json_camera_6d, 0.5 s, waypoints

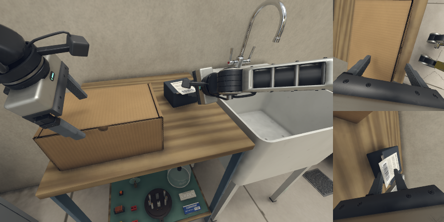R 92 -85 570, -33 -6 94, -20 -97 -13, 30. L -192 5 325, 12 50 86, 24 82 -51, 96. Base. Camera 374, 0 -79 -61
{"right": {"position": [0.092, -0.085, 0.570], "rotation": [-0.923, 0.234, -0.306, -0.203, -0.970, -0.131], "gripper": 0.030}, "left": {"position": [-0.192, 0.005, 0.325], "rotation": [0.964, -0.264, 0.022, 0.238, 0.824, -0.514], "gripper": 0.096}, "base": [0.000, 0.000, 0.000]}

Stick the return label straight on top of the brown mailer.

{"right": {"position": [0.092, -0.085, 0.570], "rotation": [-0.923, 0.234, -0.306, -0.202, -0.971, -0.131], "gripper": 0.000}, "left": {"position": [-0.192, 0.005, 0.325], "rotation": [0.964, -0.264, 0.022, 0.238, 0.824, -0.514], "gripper": 0.096}, "base": [0.000, 0.000, 0.000]}
